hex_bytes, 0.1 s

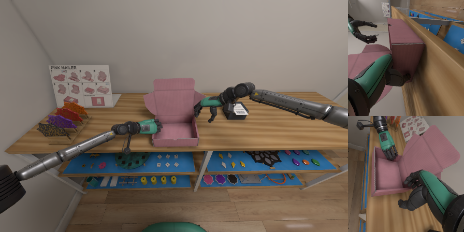R 147 394 428, -5 100 6, -83 -7 55, 52, tips 15 13 124, 21 80 125, 4 81 125, -13 81 122, -27 83 109. L -116 516 464, 9 68 73, -100 8 5, 5, tips 17 -45 123, 21 -65 125, 4 -65 125, -12 -65 122, -27 -66 109. Base. Head 0 37. Camera 546, 0 67 74, 100 0 0

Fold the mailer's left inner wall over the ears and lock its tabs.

80080080080080080074A800800800800800800800800800800800800800800800800800800800800800F1A7F480E8017F47F28008007F37F38007F28017F37F3800800800800800800
